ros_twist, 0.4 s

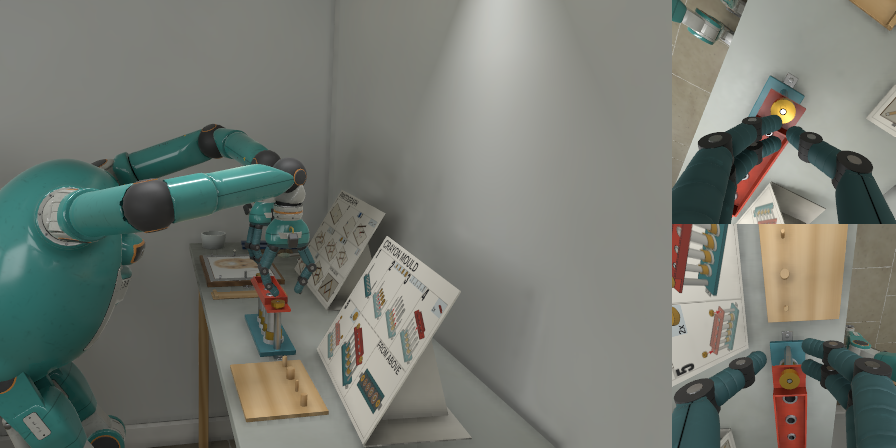R 500 -366 992, 0 1 -100, -100 -6 0, 33, tips 0 -25 145, 12 25 146, -12 24 147. L 487 -88 981, 0 -1 -100, 86 51 -1, 4, tips 0 11 145, 12 -10 146, -12 -10 147. Camera 304 -1698 1392, 21 96 -19, 98 -21 4

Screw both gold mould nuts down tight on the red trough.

right_twist: {linear: {x: 0.000, y: 0.001, z: 0.003}, angular: {x: 0.00, y: 0.00, z: 0.00}}
right_gripper: {position: 0.033}
right_thumb: {thumb_x: 0.000, thumb_y: 0.000, thumb_z: 0.000}
right_index: {index_x: 0.000, index_y: 0.000, index_z: 0.000}
right_middle: {middle_x: 0.000, middle_y: 0.000, middle_z: 0.000}
left_twist: {linear: {x: -0.008, y: 0.018, z: -0.053}, angular: {x: 0.00, y: 0.00, z: 0.00}}
left_gripper: {position: 0.004}
left_thumb: {thumb_x: 0.000, thumb_y: 0.000, thumb_z: 0.000}
left_index: {index_x: 0.000, index_y: 0.000, index_z: 0.000}
left_middle: {middle_x: 0.000, middle_y: 0.000, middle_z: 0.000}
